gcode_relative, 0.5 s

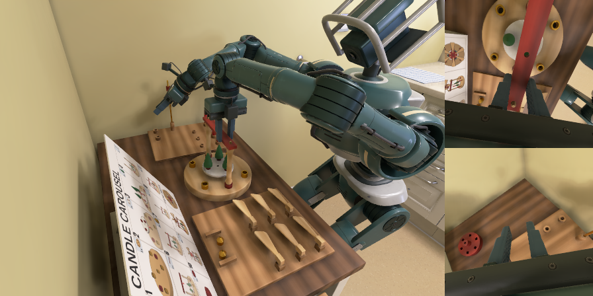R 660 -212 988, 71 -13 -69, -18 -98 0, 26. L 453 20 999, 0 -1 -100, -96 -28 0, 25. Base. Camera 563 660 1388, -13 -82 -55, -99 15 2

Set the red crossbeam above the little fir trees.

T2 G91 G1 X-0.4 Y0.3 Z-4.9 A0.0 B0.0 C0.0 S18.9
